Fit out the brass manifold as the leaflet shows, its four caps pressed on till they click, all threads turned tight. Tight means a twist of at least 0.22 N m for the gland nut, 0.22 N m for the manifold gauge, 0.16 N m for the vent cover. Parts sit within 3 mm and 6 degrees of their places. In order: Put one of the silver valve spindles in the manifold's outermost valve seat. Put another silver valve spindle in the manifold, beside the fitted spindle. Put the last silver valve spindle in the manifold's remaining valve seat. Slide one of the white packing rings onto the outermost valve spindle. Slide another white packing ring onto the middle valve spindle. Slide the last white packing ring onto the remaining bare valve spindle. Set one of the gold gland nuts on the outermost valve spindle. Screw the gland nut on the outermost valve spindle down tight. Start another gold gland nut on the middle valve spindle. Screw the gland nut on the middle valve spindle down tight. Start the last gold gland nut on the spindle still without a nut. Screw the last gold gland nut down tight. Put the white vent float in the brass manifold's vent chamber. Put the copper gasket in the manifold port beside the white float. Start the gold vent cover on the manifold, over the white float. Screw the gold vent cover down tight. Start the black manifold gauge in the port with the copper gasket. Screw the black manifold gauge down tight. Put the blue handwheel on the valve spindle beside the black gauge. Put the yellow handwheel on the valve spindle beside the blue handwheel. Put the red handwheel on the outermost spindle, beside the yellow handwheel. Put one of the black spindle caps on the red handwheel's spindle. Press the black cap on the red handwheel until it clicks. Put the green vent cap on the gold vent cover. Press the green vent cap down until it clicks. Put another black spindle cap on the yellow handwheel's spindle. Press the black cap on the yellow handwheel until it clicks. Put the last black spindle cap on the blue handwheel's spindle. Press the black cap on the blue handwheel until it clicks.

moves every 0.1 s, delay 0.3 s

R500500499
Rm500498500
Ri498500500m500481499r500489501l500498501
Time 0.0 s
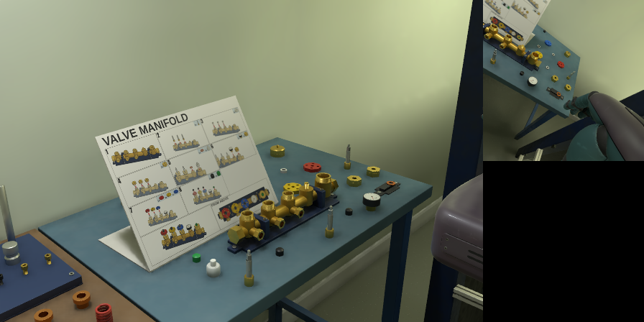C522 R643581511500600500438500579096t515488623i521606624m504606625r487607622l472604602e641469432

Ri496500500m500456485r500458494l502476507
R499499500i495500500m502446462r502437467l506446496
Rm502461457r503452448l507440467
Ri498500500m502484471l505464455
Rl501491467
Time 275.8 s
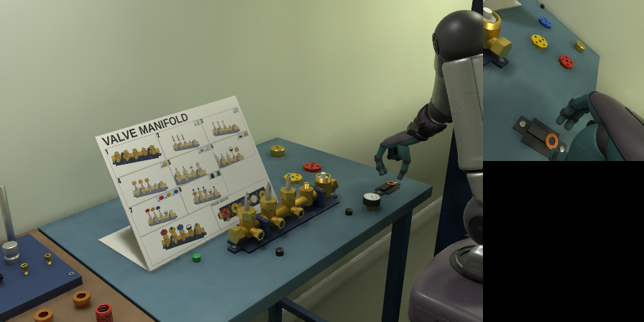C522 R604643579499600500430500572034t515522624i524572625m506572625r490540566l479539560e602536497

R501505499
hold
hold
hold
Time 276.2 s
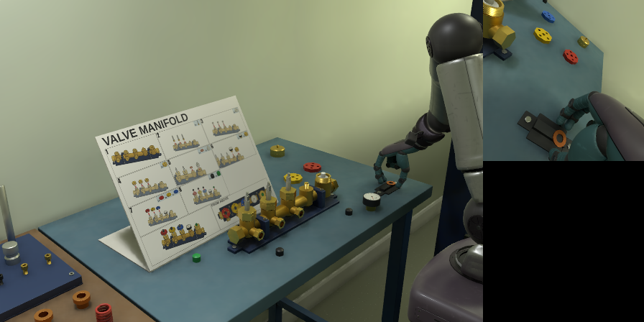C522 R604647579500600500430500572034t515522624i524572625m506572625r490540566l479539560e601537501

Rt500510500i500489500m500489500
Rt500503500i499498500m500499500r500501499
Rt500502500i499496500m500497500r500501500
Rt500503500i500495500m500495500
Ri500495500m500495500
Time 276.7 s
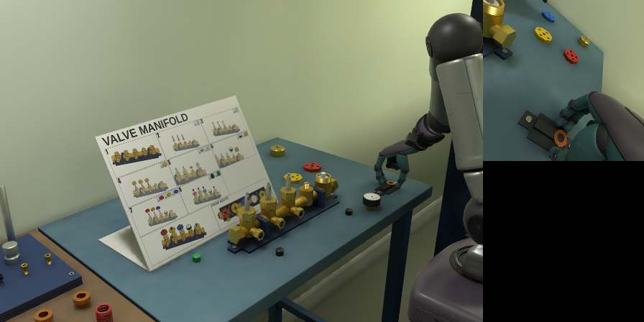C522 R604647579500600500430500572024t515527624i524566626m506566625r490540566l479539560e601538501

Rt500504500i500496500m500495500
Rt500502499m500499499
Rt500506499i500497499m500497499r500500498l500500498
R500496500t500507498i499497498m500497498r500500497
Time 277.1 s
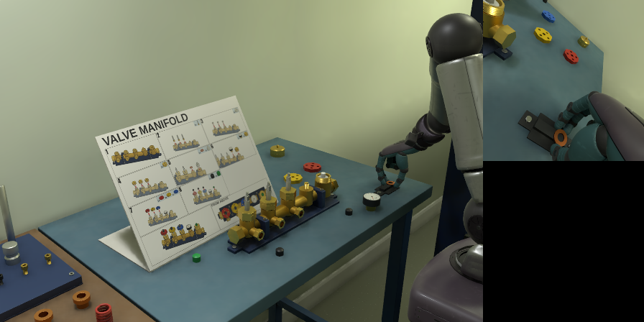C522 R604647579500600500430500572019t515529624i524563626m506564626r490541566l479539560e601538501

R500489500t500505499i500497499m500497499l501500497
R498480498r500500497
R495474496r500500497l500500498
R486472491l500501498
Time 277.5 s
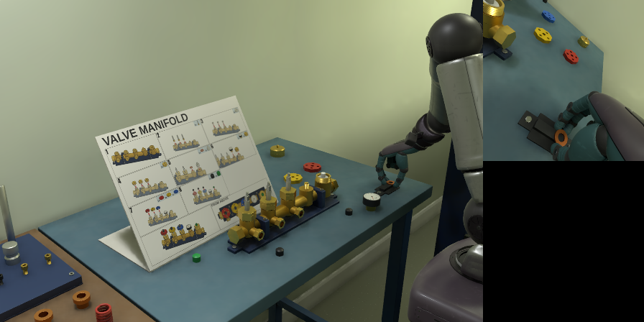C522 R603646579500600500430500572017t515530624i524561625m506563625r490541564l479539557e602537500

R475472485500499500500
R464473478r499501499l500501499
R455473473
R449475470500499500500
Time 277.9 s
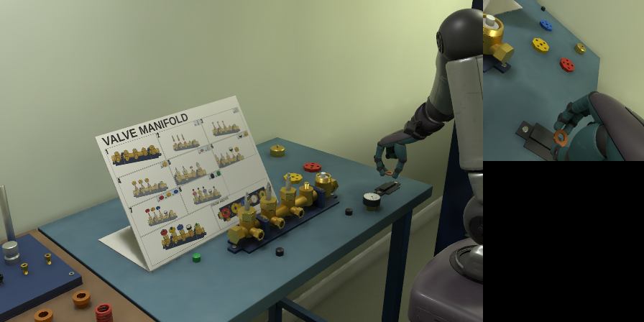C522 R599637577500600500430500572017t515529624i524561625m506563625r490541561l479540555e605534491

R445476469t501506499m500496499r500500499
R444479469500499501500l500500499
R443480469500499501500t501507498i499497499r500501498
R443482469500499501500m500496498l500501499
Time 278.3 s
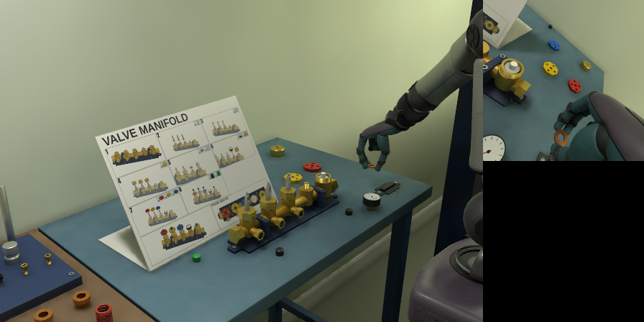C522 R582628567500600500429500571017t515530624i524561625m506563625r490541560l478540554e614530476

R442486469t500507498
R443491471500499500500l501500499
R445497472499499500500t500506499m500496499
R452503476t500505499i500498500m500497499
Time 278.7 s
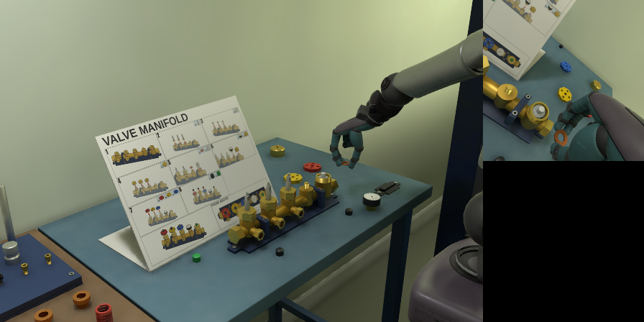C522 R564623558499600500428499570017t516530624i524561625m506563625r490542558l478541553e620530471

R462509480l500500501
R474514486r500500501
R485518492
R494516496
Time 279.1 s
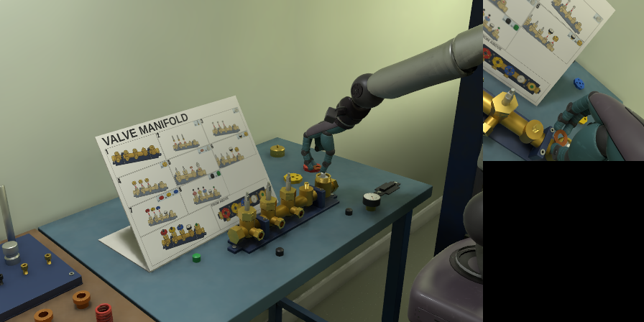C522 R544623548500600500428500569017t516529624i524561626m506563625r490542558l479541553e617530472

R499510499
hold
hold
hold
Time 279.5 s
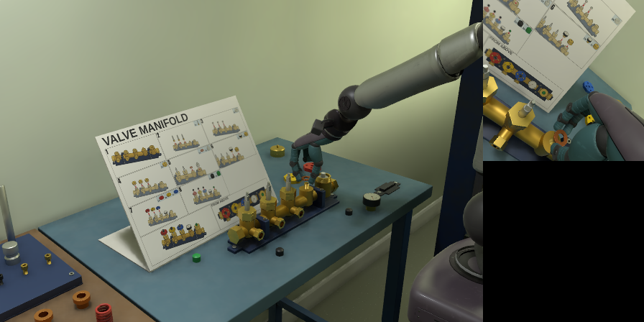C522 R540628546500600500428500569017t516529624i524561626m506563625r490542559l478541553e613530473

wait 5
R502500500
hold
R502502500
R502503499
R501506499
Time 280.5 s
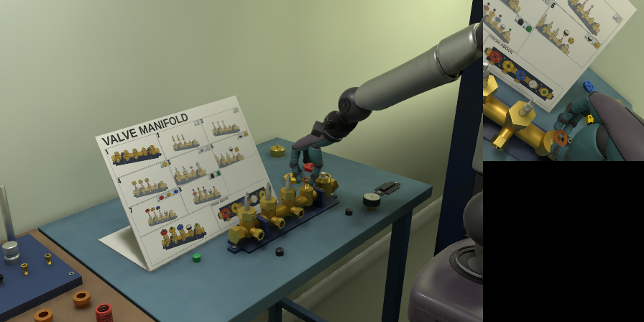C522 R540629546499600500428500569017t516529624i524561626m506563625r490542559l478541553e613530473

R501506500
R501507500
R501506500
R501505500
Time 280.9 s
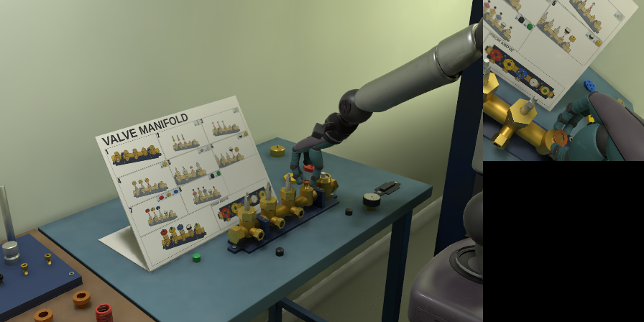C522 R540630546500600500428500569017t516529624i524561626m506563625r490542559l478541553e612530474

hold
hold
R501499500t499507498i499498499
hold
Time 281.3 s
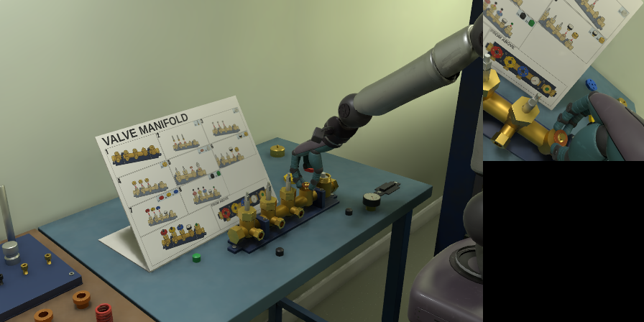C522 R540632546499600500428500569017t516529624i524560625m506563625r490542559l478541553e611530474

Rm500496499r500500499
hold
hold
hold
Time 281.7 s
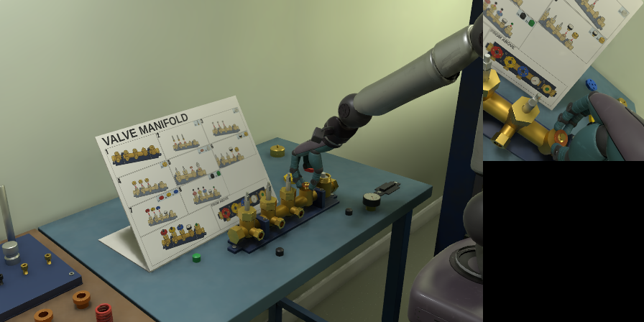C522 R540632546499600500428500569017t515530624i524561625m506563625r490542559l478541553e611531474

Rt500504499i500499500m500497499
R502498500t500501500m500499500
R502497500t500499500i500501500m500502500
R501494500t500497500i500504500m500504500
R501488500t500494500i500509500m500507500r500500501l500500501
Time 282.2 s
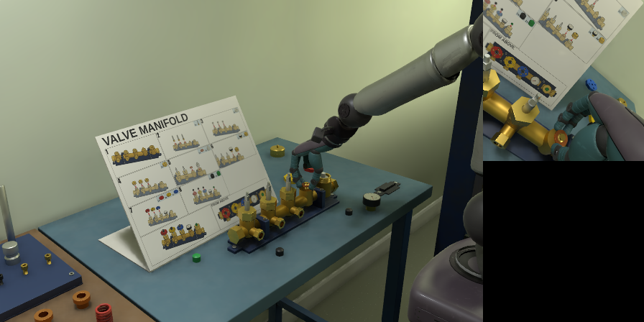C522 R540632546500600500428500569017t515529624i524561625m506563626r490542558l478541553e611531474

R501481502t500481500i500520500m500518500r500500502l500500502
R500479509i500519500m500517500
R499481518r500500502l500500502
R497487532500502500500r500500502
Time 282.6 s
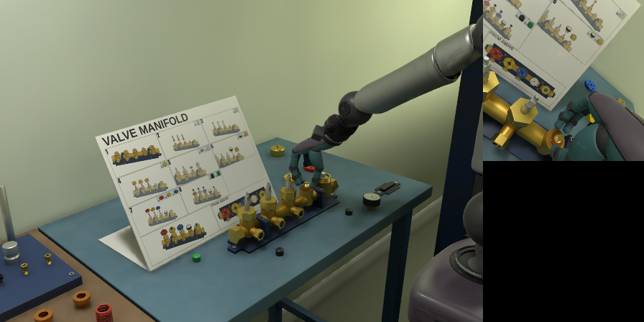C522 R540629546499600500428500569029t515524624i524568626m506569626r490542559l478541554e613530473

R496493544501503500500r500500502l500500502
R495500555501504500500r500500502
R495503563501504500500r500500502
R495506567500504500500r500500502l501500501
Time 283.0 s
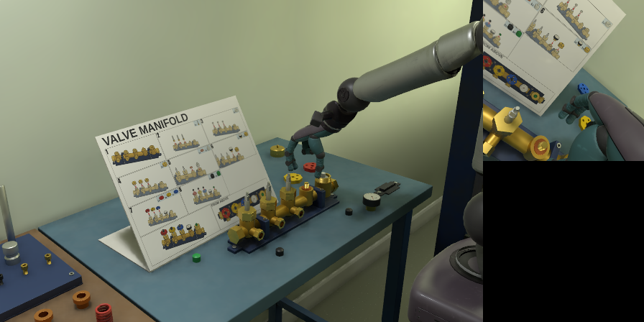C522 R540624551499600500428500570060t515509624i524584626m506584626r490542561l478541556e611530474

R494507568501504500500
R494508568501504501500r500499501l500499501
R494508568501505501500r500499501l500499501
R494508568501505501500
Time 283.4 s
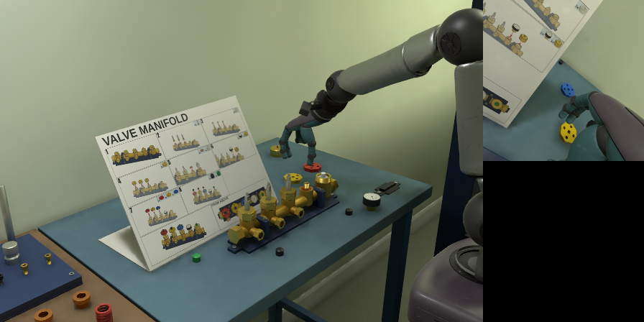C522 R537624575500600500432500573060t515509624i524584625m506584626r490542564l478541558e594536489

R494509568501505501500r500499501
R494510568501504501500l501499501
R494510568501504501500
R495511567501504500500e482548550
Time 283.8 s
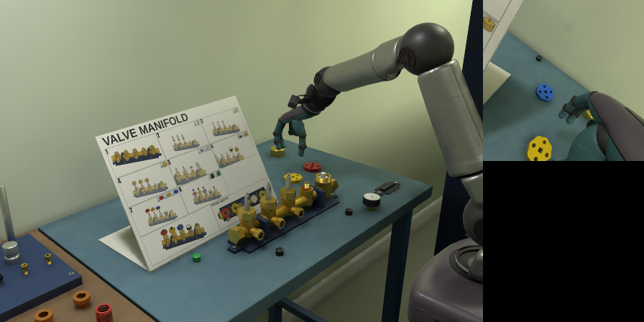C522 R535628599500600500436500577060t515509624i524584625m506584626r490541565l478540559e585546505

R495511565501504500500e485553549
R495512558500504500500
R496513550500504500500
R497513539
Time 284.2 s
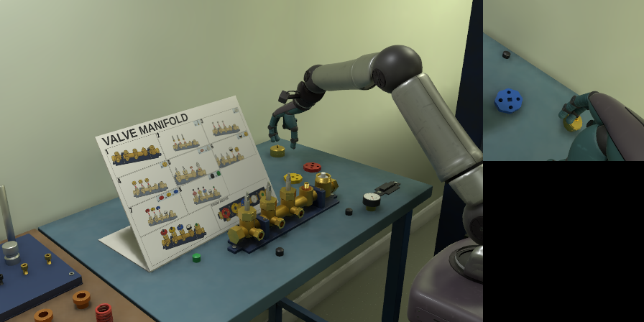C522 R533631623500600501440500580060t515509624i524584625m506584626r490540566l479539560e578562523

R498511528500502501500
R499507516
hold
hold
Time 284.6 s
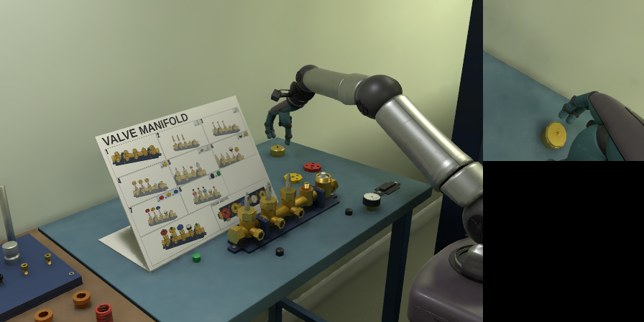C522 R531636640500600500443500582060t515509624i524584625m506584626r490540566l479539560e578579537

hold
hold
hold
hold
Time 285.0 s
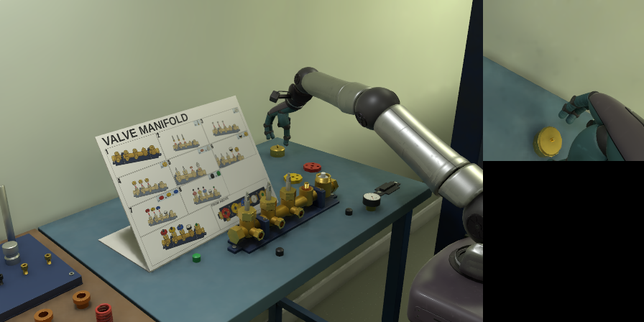C522 R531638643500600500444500583060t515509624i524584625m506584626r490540566l479539560e579582539

hold
R501499498
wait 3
R500506500
R500512501
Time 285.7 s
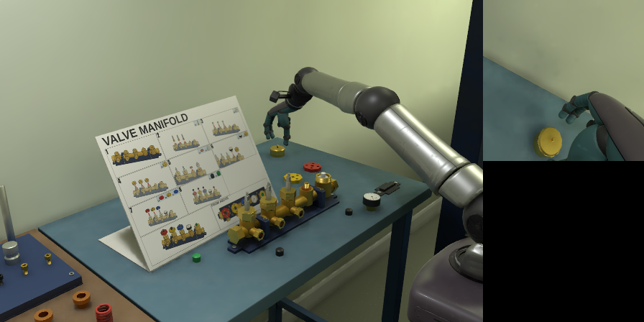C522 R530638643500600500443500582060t515509624i524584625m506584626r490540566l479539560e579582539

R500520501
R501522500
R501520499
R500516499
hold
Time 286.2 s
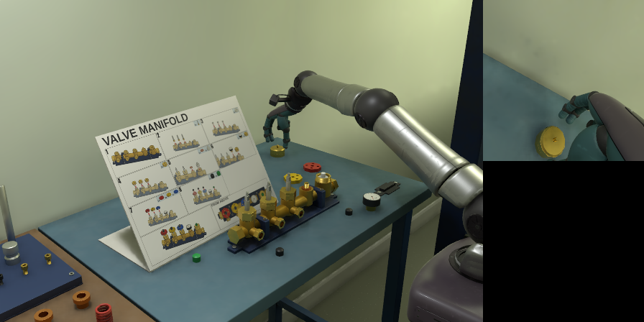C522 R530642644500600500443500582060t515509624i524584625m506584626r490540566l479539560e578584539

R501504499
hold
R501499499
hold
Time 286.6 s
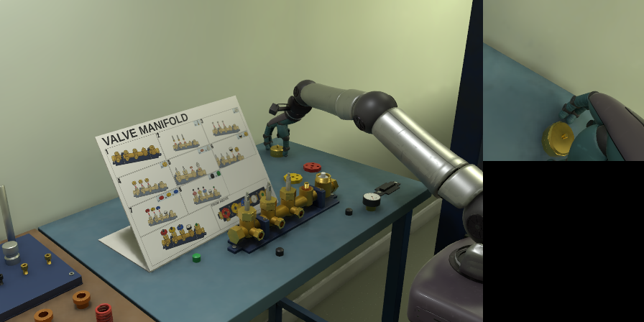C522 R530648644500600500443500582060t515509624i524584625m506584626r490540566l479539560e578585540

Rt500505500i500495500m500495500
hold
Rt500505500i500495500m500494499
Rt500504500i500495500m500494499
Rt500504500i500495500m500495500
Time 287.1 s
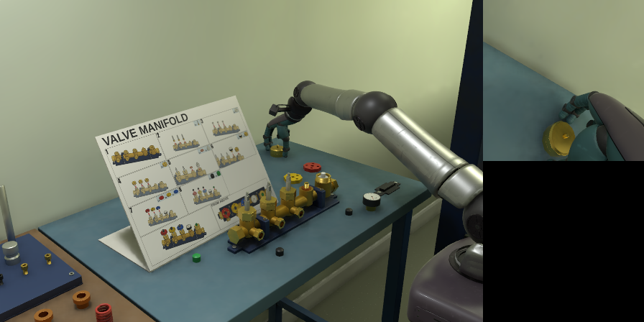C522 R530648644500600500443500582055t515511624i524582626m506582626r490540566l479539560e578585540

Rt500504500i500495500m500495500
Rt500499500i500494500m500495500
Ri500494500m500499500
Rt500504500i499499500m500499500
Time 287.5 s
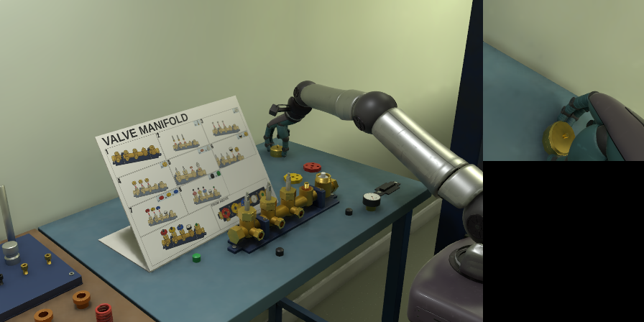C522 R530648644500600500443500582046t515515624i524576626m506575625r490540566l479539560e578585540

Rt501511499i499499499m500498499r500500498l500501498
R501498499t501513499i499498499m500497499r500500497l501500497
R501492499i500496499m500495499r500500497l501500497
R501484498t501509499i500495499r500500497l501500497
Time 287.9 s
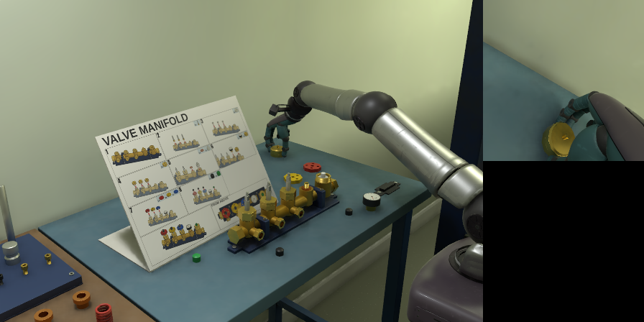C522 R530648644500600500443500582044t515513624i524572626m506573625r490540566l479539560e578585540

R502475495500497499500r500500497
R503472490500492499500r500500497l500500498
R505473482500484499500r500500497l500500498
R507477473499477500500
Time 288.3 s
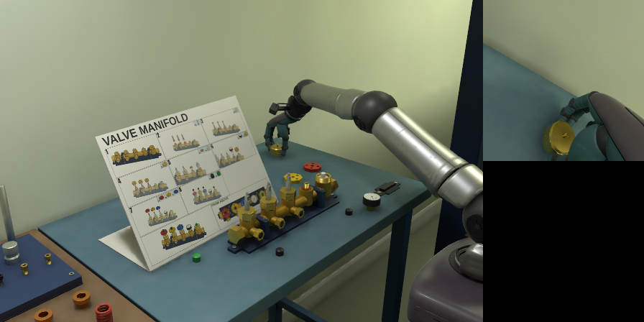C522 R530645643500600500443500582041t515517625i524573625m506573626r490540562l479539556e578583539

R509480465499471500500t500509499r500501497l500501498
R511483460499466499500
R512485457499463499500
R512486456499461499500r499501499l500501499e518482496
